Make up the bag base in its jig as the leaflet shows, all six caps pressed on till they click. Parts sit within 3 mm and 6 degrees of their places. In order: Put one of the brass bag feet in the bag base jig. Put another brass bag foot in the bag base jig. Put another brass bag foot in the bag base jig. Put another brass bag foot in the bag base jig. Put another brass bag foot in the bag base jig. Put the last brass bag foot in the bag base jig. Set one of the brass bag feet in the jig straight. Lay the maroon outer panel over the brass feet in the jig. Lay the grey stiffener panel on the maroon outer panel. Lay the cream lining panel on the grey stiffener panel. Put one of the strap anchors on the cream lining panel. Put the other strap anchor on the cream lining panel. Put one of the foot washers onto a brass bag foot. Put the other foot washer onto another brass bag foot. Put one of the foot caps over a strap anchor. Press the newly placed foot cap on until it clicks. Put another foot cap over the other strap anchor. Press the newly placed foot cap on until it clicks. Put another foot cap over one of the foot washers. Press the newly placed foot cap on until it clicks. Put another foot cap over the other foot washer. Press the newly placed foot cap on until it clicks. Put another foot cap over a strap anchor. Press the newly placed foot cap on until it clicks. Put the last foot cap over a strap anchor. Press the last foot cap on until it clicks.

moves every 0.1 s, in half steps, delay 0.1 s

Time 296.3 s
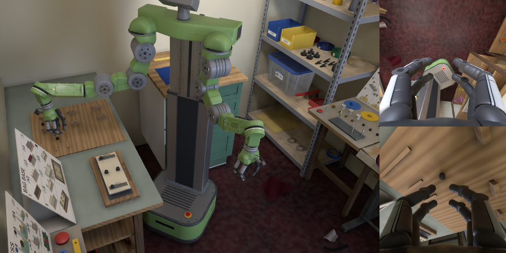C538 R334788608518598498511500599025t518479646i518521647m482520646r482480646e396727633 L575773524500600500417500444040t518528647i518472646m482472646r482528646e546737591

hold
hold
hold
hold
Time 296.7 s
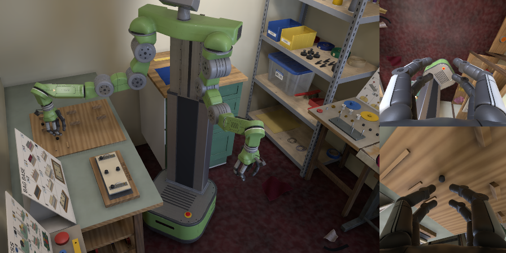C538 R334789608518598498511500599025t518479646i518521647m482520646r482480646e396728633 L575773524500600500417500444040t518528647i518472646m482472646r482528646e546737591

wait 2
R504498499
hold
R502498501
hold
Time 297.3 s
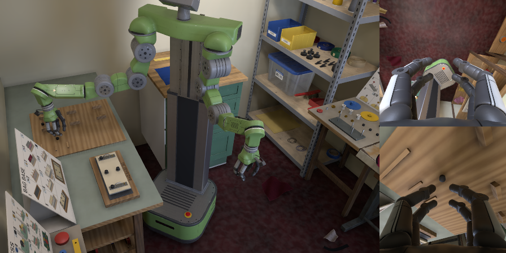C538 R334789608517598498511500599025t518479646i518521647m482520646r482480646e397729633 L575773524500600500417500444040t518528647i518472646m482472646r482528646e546737591

hold
R501508502500498500500
R501518502
R500526500
R500528500
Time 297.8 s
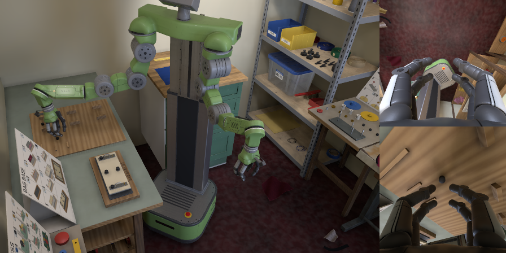C538 R334791608518598498510500599025t518479646i518521647m482520646r482480646e396729633 L575773524500600500417500444040t518528647i518472646m482472646r482528646e546737591

R502526501
R502522501
R502516501
R502508501
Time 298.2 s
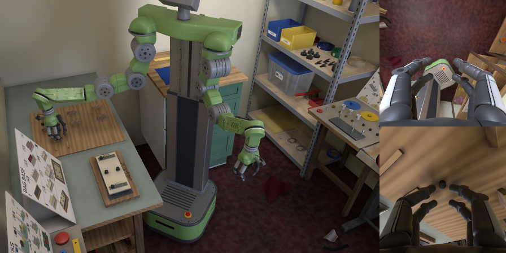C538 R334797608518598498510500599025t518479646i518521647m482520646r482480646e396732632 L575773524500600500417500444040t518528647i518472646m482472646r482528646e546737591

hold
hold
hold
Rt500505500i500495500m500495500r500505500
Rt500510500i500490500m500490500r500510500
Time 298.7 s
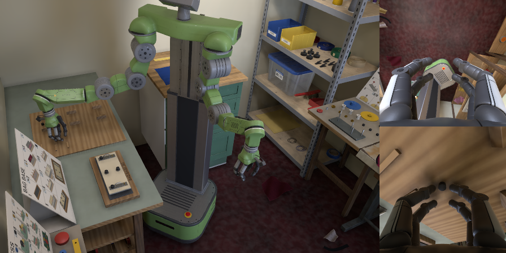C538 R334798608518598498510500599025t518479646i518521647m482520646r482480646e396732633 L575773524500600500417500444040t518528647i518472646m482472646r482528646e546737591

Rt500503499i500495499m500495499r500505499
Rt500501500i500499500m500499500r500501500
Rm500497500r500503500
Rt500504499i500494498m500495499r500505499
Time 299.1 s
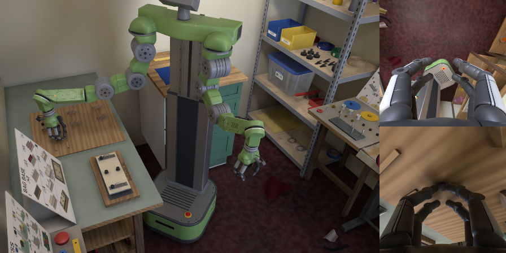C538 R334798608518598498510500599015t518484646i518515646m482514646r482486646e396732633 L575773524500600500417500444040t518528647i518472646m482472646r482528646e546737591

Rt500508497i500489496m500490496r500510496
Ri500489496
Rt500507498r500505498
Rm500497499
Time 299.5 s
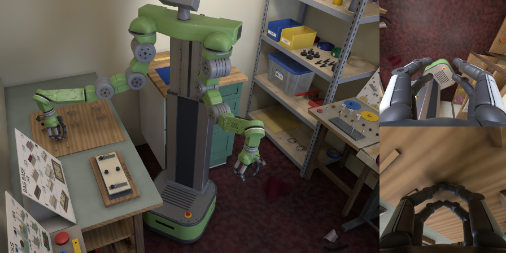C538 R334798608518598498510500599011t518486646i518514646m482507644r482493644e396732633 L575773524500600500417500444040t518528647i518472646m482472646r482528646e546737591

hold
hold
R501488502
R504476499
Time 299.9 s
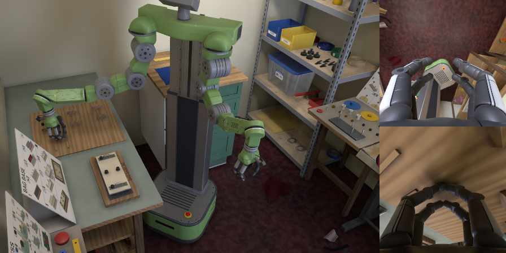C538 R334798608518598498510500599011t518486646i518514646m482507644r482493644e396732633 L575773524500600500417500444040t518528647i518472646m482472646r482528646e546737591

R514458492500498500500
R528446482500496500500
R546440464500494500500
R565444450500492500500
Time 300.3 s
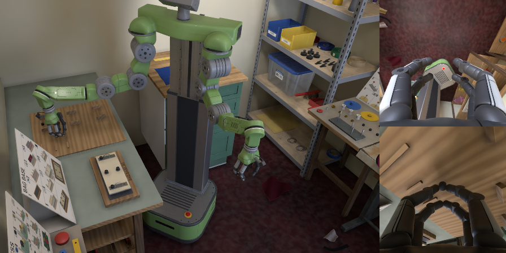C538 R336790606517599498509500600011t518486646i518514646m482507644r482493644e399730632 L575773524500600500417500444040t518528647i518472646m482472646r482528646e546737591

R577456441499490498500
R582468437501490498500
R585480434501488498500
R587488434499488498500
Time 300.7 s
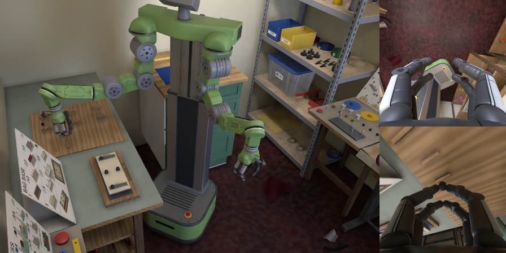C538 R351781594516599500503500600011t518486646i518514646m482507644r482493644e409728629 L575774524500600500417500444040t518528647i518472646m482472646r482528646e546737591

R587496434499488498500
R587498434499486498500
R585500434499486498500
R585498434499486498500
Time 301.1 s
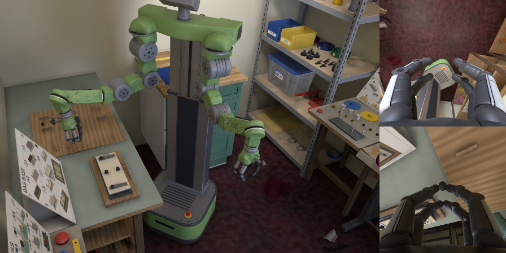C538 R369779580516599501493500600011t518486646i518514646m482507644r482493644e419730626 L575773524500600500417500444040t518528647i518472646m482472646r482528646e546737591

R586500436499486498500
R586500436499486498500
R585498434499486498500
R583498435498486499500
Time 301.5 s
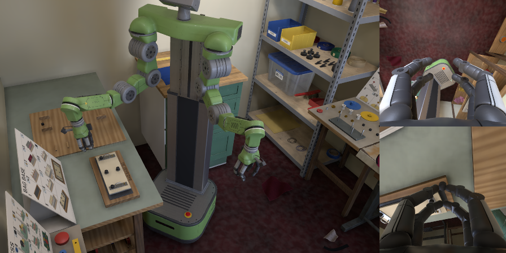C538 R387780566517599504483499599011t518486646i518514646m482507644r482493644e425731622 L575774524500600500417500444040t518528647i518472646m482472646r482528646e546737591

R583498435498486499500
R583498435499486498500
R583498435499486498500
R583500435498488499500
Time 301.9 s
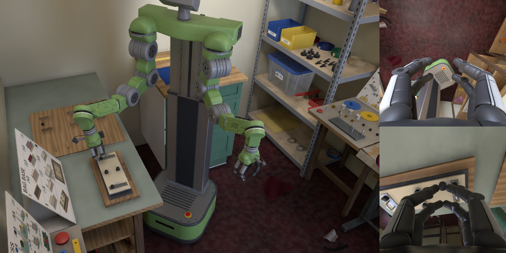C538 R404779551516599505473499596011t518486646i518514646m482507644r482493644e430731615 L575774524500600500417500444040t518528647i518472646m482472646r482528646e546737591

R583498435498488501500
R583496435498488501500
R583498435498488499500
R580498436498490499500
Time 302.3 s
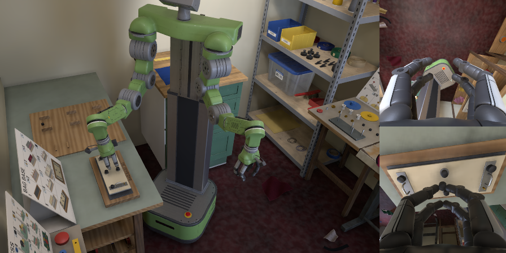C538 R422779537516599507464499593011t518486646i518514646m482507644r482493644e435731605 L575774524500600500417500444040t518528647i518472646m482472646r482528646e546737591

R570498445498492499500
R558498455498492499500
R539498468
R524496481
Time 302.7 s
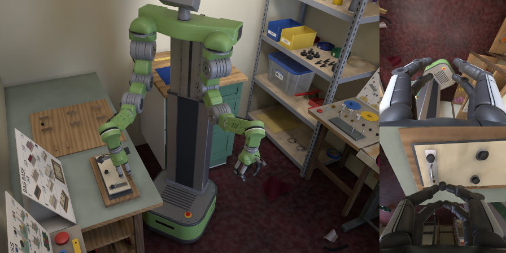C538 R438779525515598508457499590011t518486646i518514646m482507644r482493644e439729595 L576774524500600500417500444040t518528647i518472646m482472646r482528646e546737591

hold
R500498500
hold
hold
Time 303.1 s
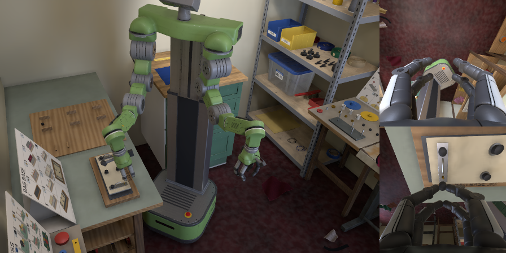C538 R441779522516598508456500590011t518486646i518514646m482507644r482493644e441728593 L576774524500600500417500444040t518528647i518472646m482472646r482528646e546737591

R499498502500498500500t500507497i500491497
hold
R499504504
R498516507498500501500
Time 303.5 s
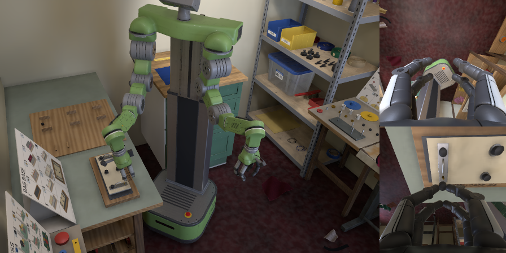C538 R441779522516598508456500590011t518487646i518514646m482507644r482493644e441728593 L576774524500600500417500444040t518528647i518472646m482472646r482528646e546737591

R498524507
R497524505
R499518502
R499514502
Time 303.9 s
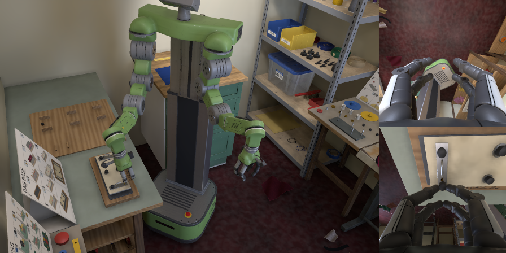C538 R440784522515599507456500590011t518487646i518514646m482507644r482493644e441731594 L576774524500600500417500444040t518528647i518472646m482472646r482528646e546737591

R501510502
R499510502
R499508502
R499504502
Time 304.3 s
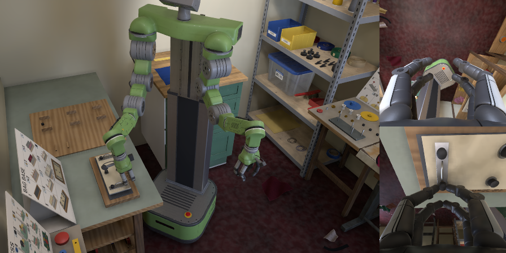C538 R441787522515599507456500590011t518487646i518514646m482507644r482493644e441732594 L576774524500600500417500444040t518528647i518472646m482472646r482528646e546737591

R499502502t500503499i500495499m500498500r500501500
Rt501500500i500499500m500499500r500501500
Rt500499500i500501500m500501500r500499500
Rt500498500i500502500m500502500r500498500
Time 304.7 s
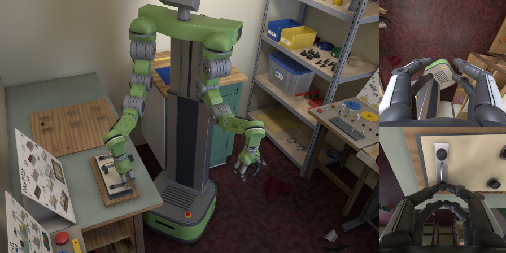C538 R440787522515599507456500590012t518486646i518515647m482507644r482493644e441733594 L576774524500600500417500444040t518528647i518472646m482472646r482528646e546737591

Rt500498500m500503500r500497500
Rt500497500i500503500m500503500r500497500
Rt500496500i500504500m500508501r500492501
Ri500503500m500508502r500491502
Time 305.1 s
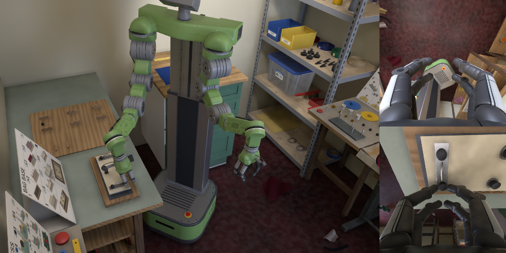C538 R440788522515599507456500590017t519484646i518517647m482510644r482490644e441733594 L576774524500600500417500444040t518528647i518472646m482472646r482528646e546737591

Rm500508502
Rr500495501
hold
Rm500502500
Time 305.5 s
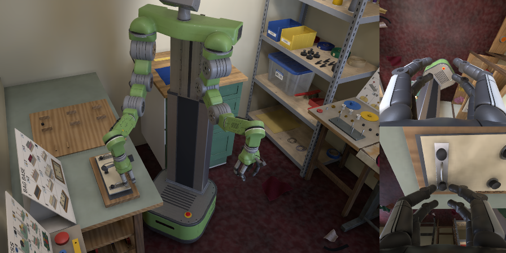C538 R440788522515599507456500590023t519481646i518520647m482518646r482482646e441733594 L576774524500600500417500444040t518528647i518472646m482472646r482528646e546737591

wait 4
R497498505
hold
hold
hold
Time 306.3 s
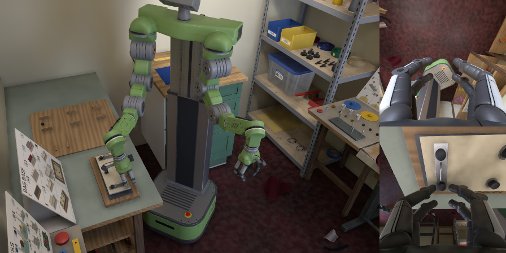C538 R440787522515599507456500590023t519480646i518520647m482520646r482480646e441733594 L576774524500600500417500444040t518528647i518472646m482472646r482528646e546737591

R496484501
R494470502t500502500i500497500m500498500r500502500
R496474501t500504500i500495500m500496500r500504500
Rt500504500i500495500m500496500
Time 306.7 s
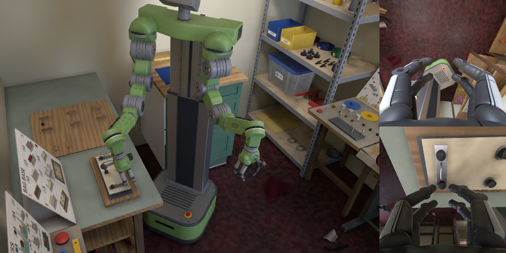C538 R440784522515599507456501590022t519481646i518519647m482520646r482481646e440731594 L576774524500600500417500444040t518528647i518472646m482472646r482528646e546737591

Rt500504500i500495500m500496500r500504500
Rt500504500i500495500m500496500r500504500
Rt500504500i500495500m500496500r500504500
Rt500504500i500494499m500496500r500504500
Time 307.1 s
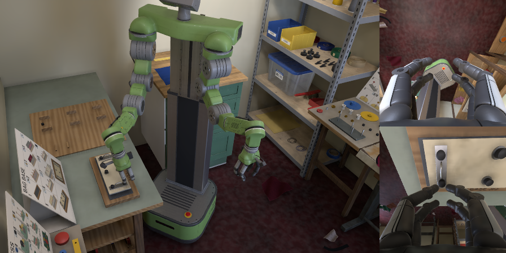C538 R440783522515599507456500590011t519486646i518513647m482515646r482485646e440731594 L576774524500600500417500444040t518528647i518472646m482472646r482528646e546737591

Rt500504500i500494499m500495500r500504500
Rt500504500i500495500r500504500
Rt500504500i500496500m500495500r500504500
Rt500504500m500495500r500504500
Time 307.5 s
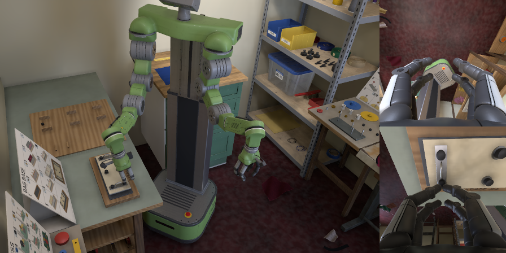C538 R440783522515599507456500590000t519491646i518507646m482510646r482490646e440731594 L576774524500600500417500444040t518528647i518472646m482472646r482528646e546737591

Rt500504500m500495500r500504500
R499500502t500502499i500496499m500498499r500502499
R499506502t500503499i500495499m500497499r500503499
R499514502
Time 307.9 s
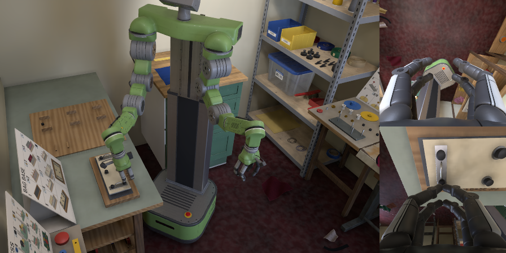C538 R440784522515599507456500590000t519493647i518507647m482506647r482493647e440731594 L576774524500600500417500444040t518528647i518472646m482472646r482528646e546737591

R499518502i500495498m500497499
R499520504
R499524504
hold
